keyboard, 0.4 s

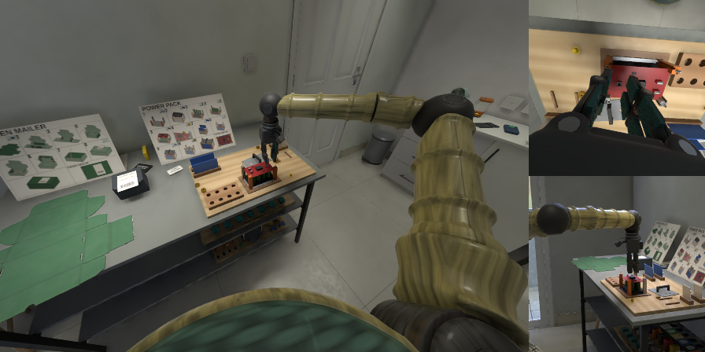R 22 470 645, -1 100 0, -96 -1 -28, 26. Camera 617, 0 67 74, 100 0 0

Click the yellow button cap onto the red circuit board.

> d56 f3 w15 e16
